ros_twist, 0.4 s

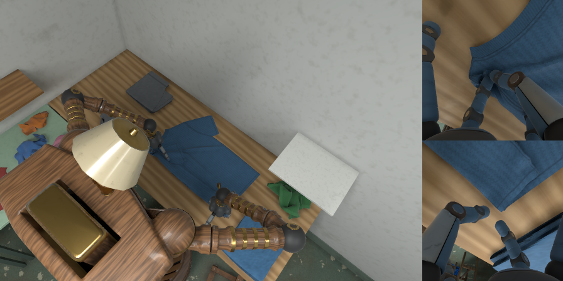R 414 -246 862, 0 0 -100, 0 -100 0, 22, tips 0 -21 179, 146 0 157, 0 21 179, -146 0 158. L 477 339 828, 0 0 -100, 100 0 0, 0, tips 0 6 180, 116 0 177, 0 -11 184, -116 0 177. Base. Camera -34 -431 2520, 41 27 -87, 63 -77 6

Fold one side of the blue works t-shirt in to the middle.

right_twist: {linear: {x: 0.000, y: 0.000, z: 0.000}, angular: {x: 0.00, y: 0.00, z: 0.00}}
right_gripper: {position: 0.022}
right_thumb: {thumb_x: 0.000, thumb_y: 0.000, thumb_z: 0.000}
right_index: {index_x: 0.000, index_y: 0.000, index_z: 0.000}
right_middle: {middle_x: 0.000, middle_y: 0.000, middle_z: 0.000}
right_ring: {ring_x: 0.000, ring_y: 0.000, ring_z: 0.000}
left_twist: {linear: {x: 0.000, y: 0.000, z: 0.000}, angular: {x: 0.00, y: 0.00, z: 0.00}}
left_gripper: {position: 0.012}
left_thumb: {thumb_x: 0.000, thumb_y: 0.135, thumb_z: 0.060}
left_index: {index_x: 0.054, index_y: 0.000, index_z: -0.031}
left_middle: {middle_x: -0.001, middle_y: -0.168, middle_z: 0.094}
left_ring: {ring_x: -0.060, ring_y: 0.000, ring_z: -0.036}
cmd_vel: {linear: {x: 0.000, y: 0.000}, angular: {z: 0.000}}
